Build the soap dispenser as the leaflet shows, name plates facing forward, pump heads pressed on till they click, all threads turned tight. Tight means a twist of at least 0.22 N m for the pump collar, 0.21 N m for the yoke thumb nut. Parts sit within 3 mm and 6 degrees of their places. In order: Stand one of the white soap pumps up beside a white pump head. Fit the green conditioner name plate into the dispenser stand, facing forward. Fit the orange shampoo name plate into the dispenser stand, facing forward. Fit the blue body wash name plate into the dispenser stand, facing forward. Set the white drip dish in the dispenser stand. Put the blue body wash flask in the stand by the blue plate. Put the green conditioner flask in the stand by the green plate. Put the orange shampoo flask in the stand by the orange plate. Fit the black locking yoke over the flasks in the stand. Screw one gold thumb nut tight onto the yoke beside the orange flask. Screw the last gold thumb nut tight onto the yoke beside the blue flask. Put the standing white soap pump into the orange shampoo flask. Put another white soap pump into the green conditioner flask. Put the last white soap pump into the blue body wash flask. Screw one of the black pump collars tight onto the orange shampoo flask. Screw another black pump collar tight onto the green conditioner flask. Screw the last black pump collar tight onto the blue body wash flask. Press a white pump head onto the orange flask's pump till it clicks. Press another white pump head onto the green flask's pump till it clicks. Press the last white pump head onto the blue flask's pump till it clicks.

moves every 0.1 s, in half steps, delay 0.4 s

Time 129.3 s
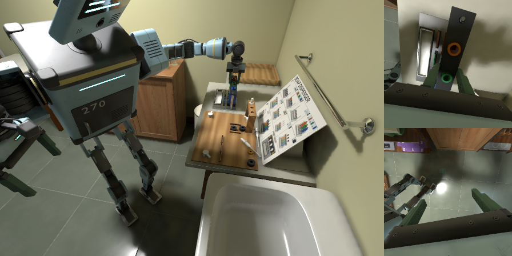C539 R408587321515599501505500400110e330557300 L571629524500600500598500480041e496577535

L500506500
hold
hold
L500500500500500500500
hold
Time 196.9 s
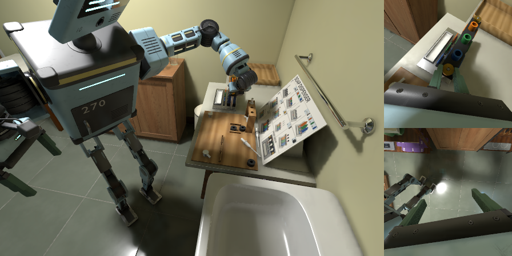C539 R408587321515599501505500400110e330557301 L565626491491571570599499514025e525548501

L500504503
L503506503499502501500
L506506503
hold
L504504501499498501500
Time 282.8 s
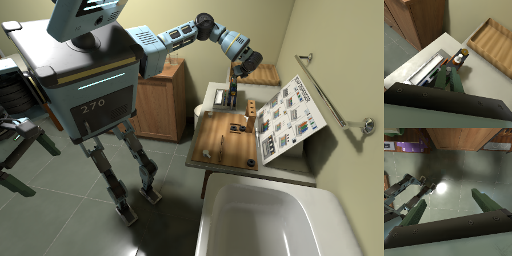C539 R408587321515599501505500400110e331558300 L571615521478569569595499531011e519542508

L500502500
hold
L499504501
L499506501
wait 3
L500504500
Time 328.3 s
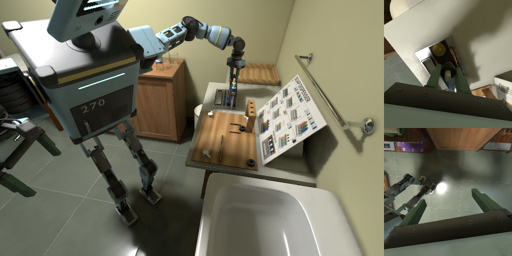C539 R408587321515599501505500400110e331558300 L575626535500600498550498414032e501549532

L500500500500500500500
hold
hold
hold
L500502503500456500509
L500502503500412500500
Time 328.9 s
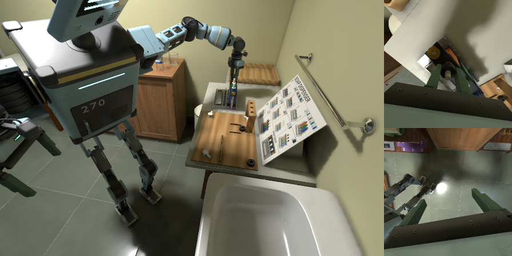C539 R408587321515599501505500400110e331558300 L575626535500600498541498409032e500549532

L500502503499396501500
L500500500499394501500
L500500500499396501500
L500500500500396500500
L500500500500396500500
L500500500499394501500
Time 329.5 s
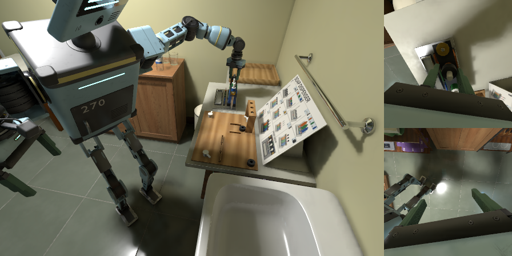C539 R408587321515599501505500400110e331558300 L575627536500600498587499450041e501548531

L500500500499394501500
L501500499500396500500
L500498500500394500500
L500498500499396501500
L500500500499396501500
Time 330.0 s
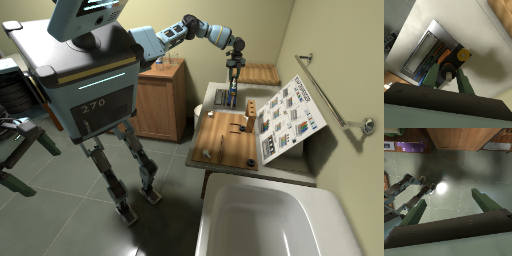C539 R408587321515599501505500400110e331558300 L575627535500600498589501545041e502546530

L500502500499396501500
L500500500500396500500
L501498499500396500500
L500500497500394500500
L500500500499396501500
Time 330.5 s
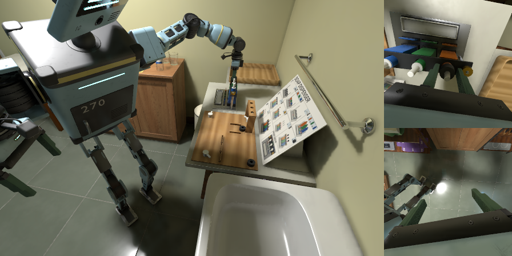C539 R408587321515599501505500400110e331558300 L575627535500600498511502599041e503544529

L500500500497396500500
L500500500499396499500
L500500500500396500500
L500500500499396501500
L500500500499396501500
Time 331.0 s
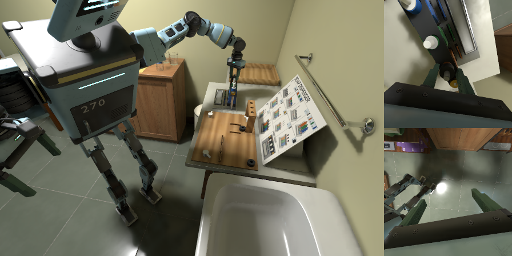C539 R408587321515599501505500400110e331558300 L575626535500600498423501564041e504542527

L500500500500396500500
L500500500500396500500
L501500499499396501500
L501500499499396501500
L500500500500410500489
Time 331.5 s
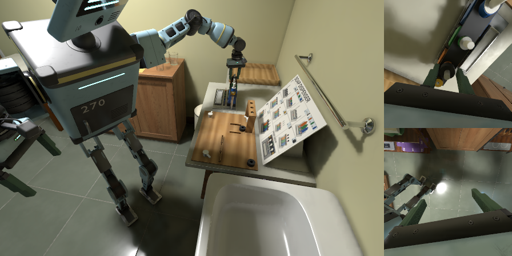C539 R408587321515599501505500400110e331558300 L575626535500600498404500471041e505539525

L499500501500484500500
L500500500500564500500
L500500500501602499500
L500500500501608499500
L500500500501608499500
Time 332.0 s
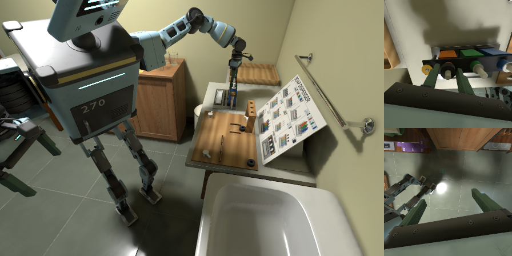C539 R408587321515599501505500400110e331558300 L575626535500600498460498408033e506538523

L499500501500604500500
L500500500500578500500e497504503
L500500500500550500500
L500500500501538499500
L500500500500536500500
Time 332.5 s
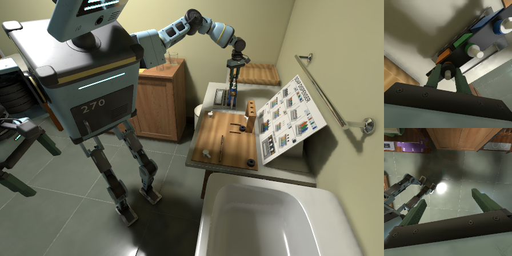C539 R408587321515599501505500400110e331558300 L575627535500600498402500479033e504541527

L500500500500536500500
L500500500500540500500
L499500501501566499500
L499500501501592499500
L500500500500604500500
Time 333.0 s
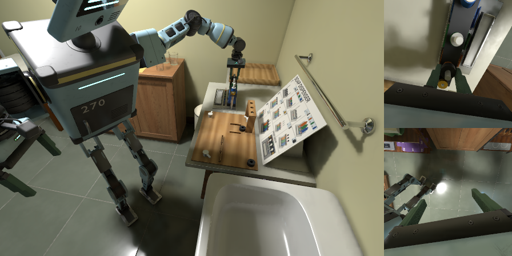C539 R408587321515599501505500400110e331558300 L575627535500600498403501525033e504542527

L499500501500606500500
L499500501501610499500
L499500501501610499500
L499500501500608500500
L499500501500608500500
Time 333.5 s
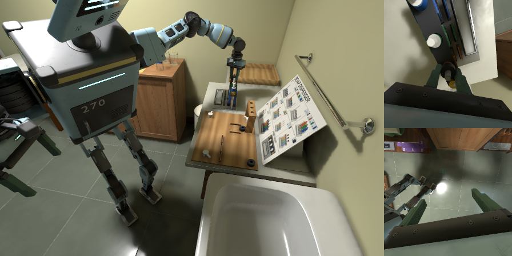C539 R408587321515599501505500400110e331558300 L575627535500600498446502584033e503544529

L499500501501608499500
L497500503501608499500
L497502503500608500500
L499502504501608501500
L499502504501608501500
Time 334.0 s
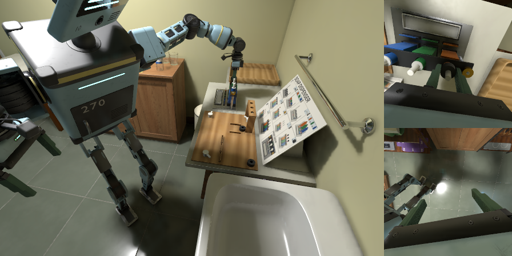C539 R408587321515599501505500400110e331558300 L575627535500600498545501589033e502546530

L499502504500608500500
L499502504501608499500
L499502504501608499500
L499502504503608500500
L499502504503608500500
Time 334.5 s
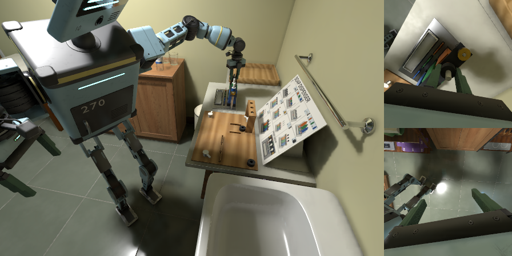C539 R408587321515599501505500400110e331558300 L575627535500600498600500509033e501548531

L499502504501606499500
L499502504500600500500
L500502503500564500500
L500502503500522500500
hold
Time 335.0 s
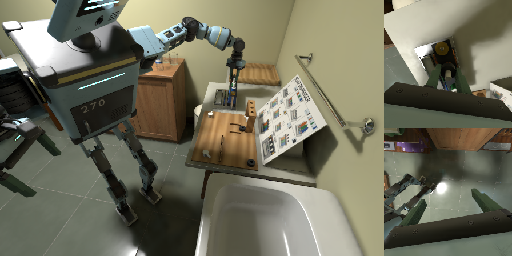C539 R408587321515599501505500400110e331558300 L575627535500600498560498420033e500550532

hold
L500500503500454500508
L500500503500408500500
L500500503500392500500
L500500500499390501500
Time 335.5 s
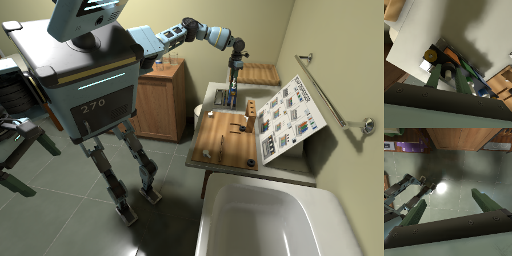C539 R408587321515599501505500400110e331558300 L575627535500600498524498403033e500550532

L501500499499392501500
L501500499499392501500
L500500500500392500500
L500500500500390500500
L500500500499392501500
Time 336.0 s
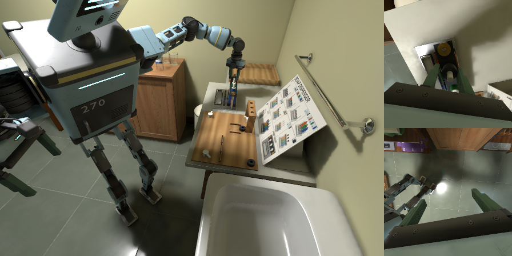C539 R408587321515599501505500400110e331558300 L575627535500600498589499454041e501549531

L500500500499392501500
L500500500500392500500
L500500500500394500500
L500500500499392501500
L500500500499392501500
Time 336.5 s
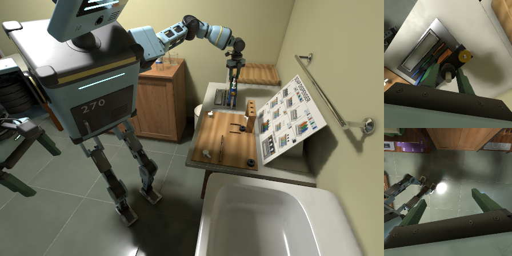C539 R408587321515599501505500400110e331558300 L575627535500600498585501552041e502547530

L500500500500392500500
L501498499500392500500
L500500500500392500500
L500500500497392500500
L500500500497392500500
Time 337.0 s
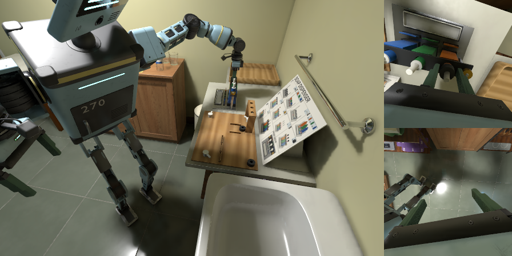C539 R408587321515599501505500400110e331558300 L575627535500600498500502600041e503545529

L500500500500392500500
L500500500500392500500
L500500497499392501500
L501500499499392501500
L500500500500392500500
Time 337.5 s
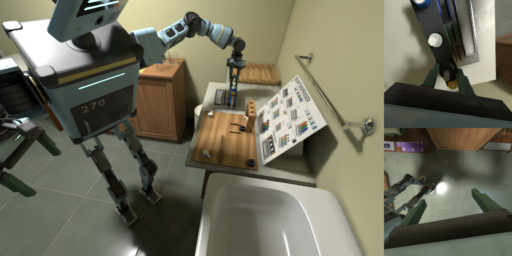C539 R408587321515599501505500400110e331558300 L575627535500600498415501552041e504542528

L500498500500392500500
L500500500499392501500
L500500500499392501500e510486484
L501500499500408500489
L500500500501482499500
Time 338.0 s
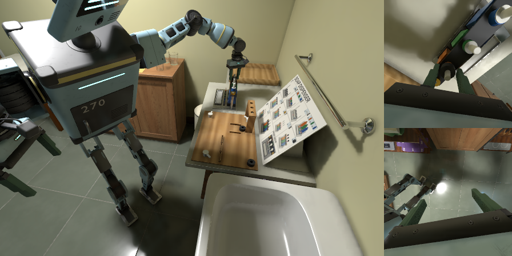C539 R408587321515599501505500400110e331558300 L575627535500600498411500454041e505540525

L500500500501564499500
L500500500500602500500
L499502501500608500500
L499502501500606500500
L500502500500608500500
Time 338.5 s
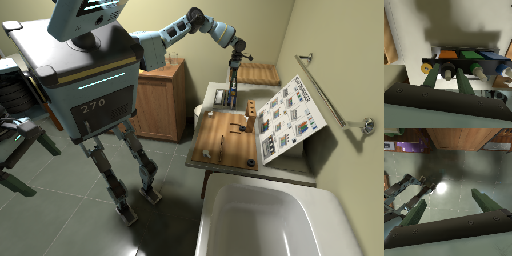C539 R408587321515599501505500400110e331558300 L575627535501600499449499414041e506538524

L500502500500608500500
L499502501501608499500
L499502501501608499500
L500502500503608500500
L500502500501608501500
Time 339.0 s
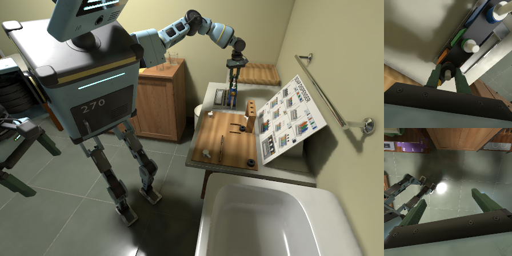C539 R408587321515599501505500400110e330558300 L575627535500600498400500498033e504542527

L499502501500608500500
L497502500500608500500
L497502500503610500500
L499502501503610500500
L499502501500608500500
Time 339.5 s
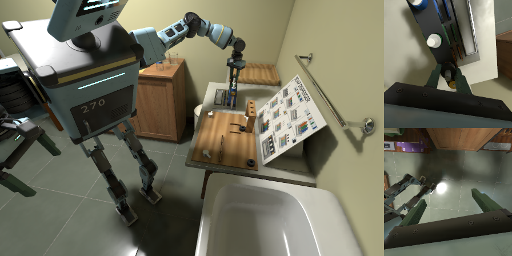C539 R408587321515599501505500400110e330558300 L575627535500600498446502584033e503545529

L497502503500608500500
L497502503501608499500
L497504503503606500500
L499504504501608501500
L499504504501610501500
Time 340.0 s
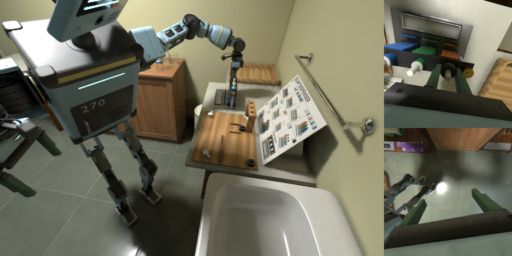C539 R408587321515599501505500400110e330558300 L575627535501600498545502589033e502547530

L499504504501608499500
L499504504501608499500
L499504504503608500500
L499504504503608500500
L499504504500608500500
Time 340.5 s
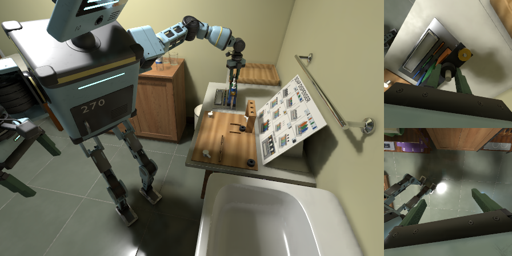C539 R408587320515599501505500400110e330558300 L575627535500600498600500509033e501548531

L499504504500608500500
L499504504501600499500
L500504503501562499500
hold
L500502503501504501500
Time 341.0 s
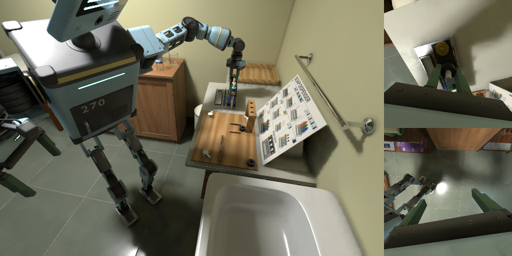C539 R408587321515599501505500400110e330558300 L575627535500600497560498420033e501550532

hold
hold
L500500500500500500500
hold
hold
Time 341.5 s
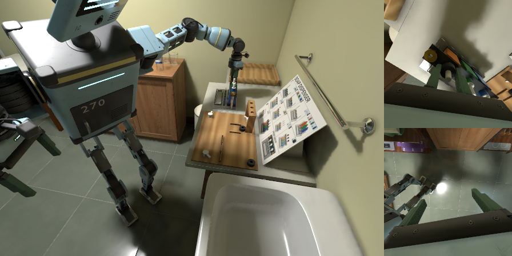C539 R408587321515599501505500400110e330558300 L575627535500600498525498403033e501550532

hold
L500502503500456500508
L500502503500414500500
L500502503500400500500
L500500500500398500500
L500500500499398501500
L500500500499396501500
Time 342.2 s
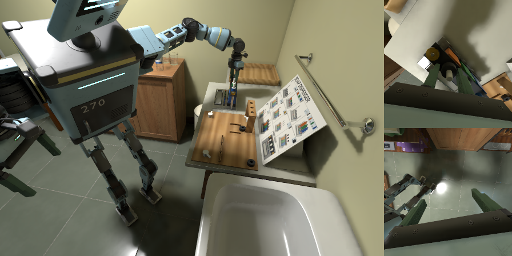C539 R408587321515599501505500400110e330558300 L575628535500600498553498415041e501550532

L500500500500396500500
L500500500500398500500
L500500500499398501500
L501500499499396501500
L501500499500396500500
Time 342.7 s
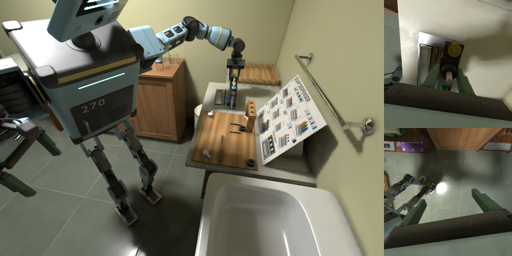C539 R408587321515599501505500400110e330558300 L575628535500600498600500497041e501548531

L500500500500396500500
L500500500499396501500
L500500500497396500500
L500500500500396500500
L500498500500398500500
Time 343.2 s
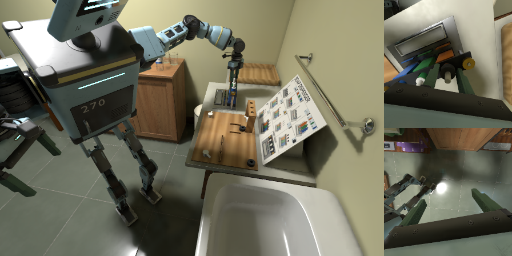C539 R408587321515599501505500400110e331558300 L575628535500600499558501581041e502547530

L500498500499398501500
L500500500499396501500
L500502500499394501500
L500500500500404500489
L500498500500474500500
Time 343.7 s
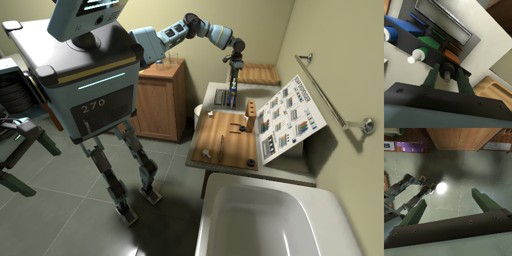C539 R408587321515599501505500400110e331558300 L575628535500600498465502594041e503545529

L500500500500556500500
L500500500501596499500
L500500500501604499500
L499500501500604500500
L499502501500604500500
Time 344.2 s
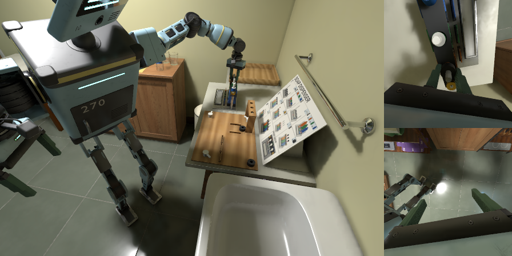C539 R408587321515599501505500400110e330558300 L575628535500600498433501574033e503544528

L499502501500604500500
L499502501500604500500
L499502501500604500500
L499502501500604500500
L499502501500604500500
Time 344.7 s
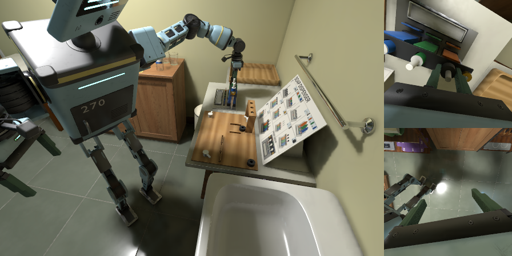C539 R408587321515599501505500400110e330558300 L575628535500600499524501597033e502546530

L499502504500600500500
L499502504500578500500
L499502504501550501500
L499502504501538501500
L499502504500534500500
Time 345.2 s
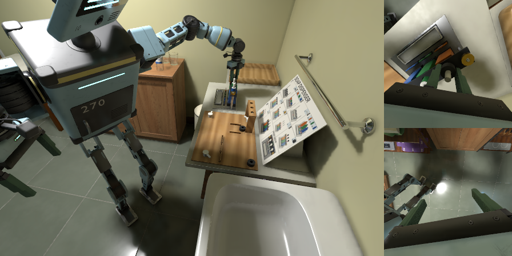C539 R408587321515599501505500400110e330558300 L575628535501600498594500535033e501548531

L499502504500534500500
L499502504503536500500
L499502504503560500500
L499502504501584499500
L499502504501574499500
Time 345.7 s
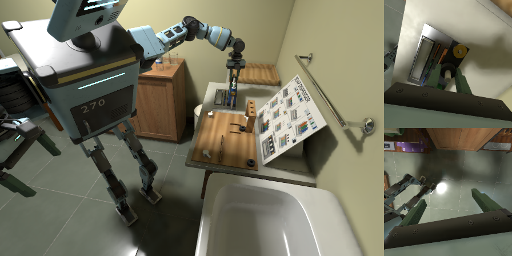C539 R408587321515599501505500400110e330558300 L575628535500600497600499496033e501549531

L500502503501550501500
L499502501501538501500
L497500500499488499500
L497500500
L500500500500488500500
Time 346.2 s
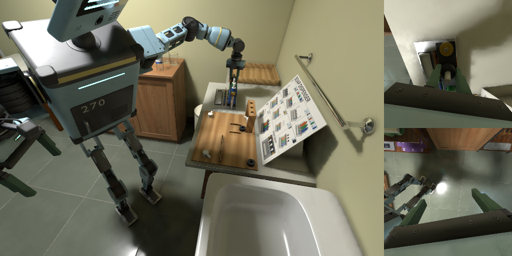C539 R408587321515599501505500400110e331558300 L575628535500600498581498442033e501549532

hold
hold
L499500501500498500490
hold
hold
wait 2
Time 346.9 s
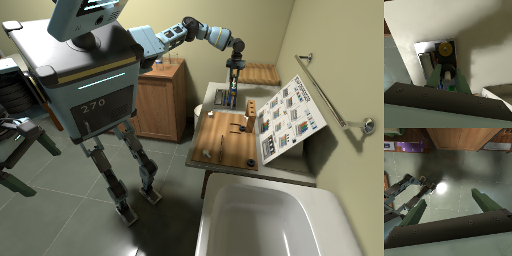C539 R408587321515599501505500400110e330558300 L575628535501600498584498446033e501549532

hold
L500500500500502500500
L500500500500508500500
L500500500500514500500
L500500500500514500500
L499500501500512500500
hold
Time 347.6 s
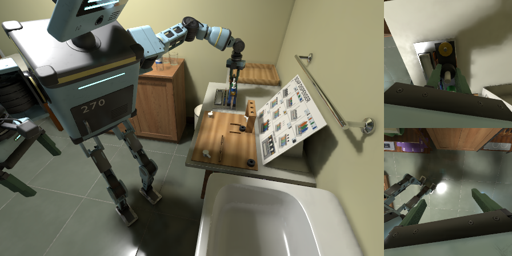C539 R408587321515599501505500400110e331558300 L575628535501600498583498444032e501549532

hold
hold
L499500501500504500510
hold
hold
hold
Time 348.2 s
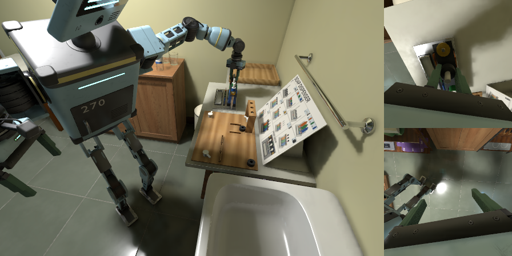C539 R408587321515599501505500400110e330558300 L575628535501600497579498438032e501549532

L500498497
L500496497
L500486500
L500470500
L500448500
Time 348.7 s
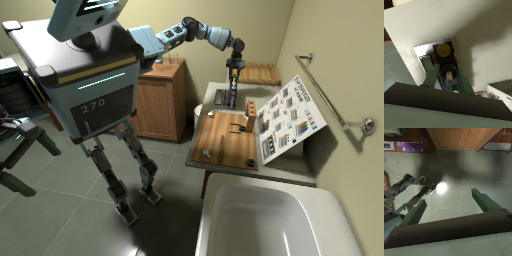C539 R408587321515599501505500400110e330558300 L575628535501600497578498437042e501549532

L501424496500498500500
L500418483500494500500
L498434459500486500500
L498460432500474500500
L499490405501466501500
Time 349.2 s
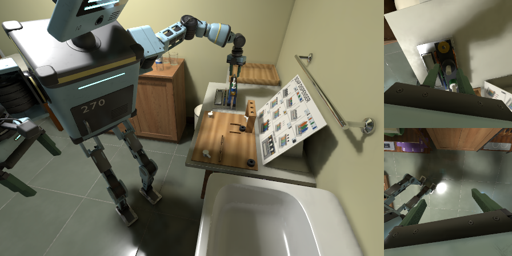C539 R408587321515599501505500400110e331558300 L575617535501600497578497438042e499546533

L497508387500460500503
L496518383499456501500
L496518383499456501500
L496518383499456501500
L496518383497456500500
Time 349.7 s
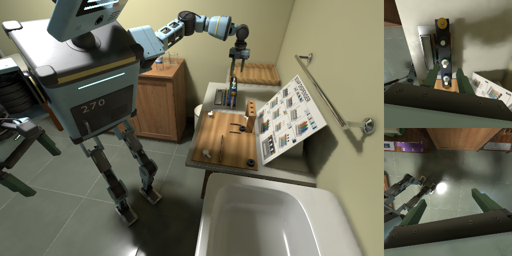C539 R408587321515599501505500400110e331558300 L574608514501600499591498459045e499542532

L497518381499456499500
L496516383500456500503
L497518381499456501500
L499518383499456501500
L497518384500454500500e546584428
